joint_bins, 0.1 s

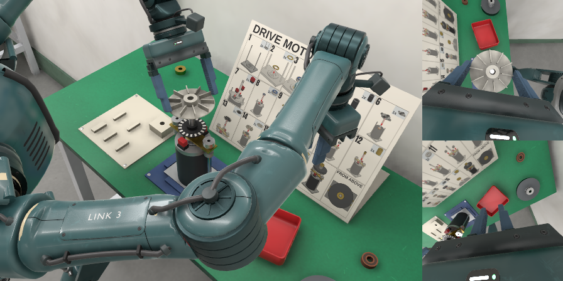R joints 109 34 -98 68 -76 99 -147, 559 -240 1046, -1 0 -100, 2 -100 0, 26. L joints 114 32 -100 106 -60 54 -16, 421 -22 1051, 4 -56 -83, -100 -9 1, 93. Torso joints 345. Base. Camera 186 -603 1587, 30 62 -73, 90 -43 0

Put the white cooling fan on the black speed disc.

128 128 128 128 128 128 128 60 128 127 127 128 127 128 128 192 128 128 128 128
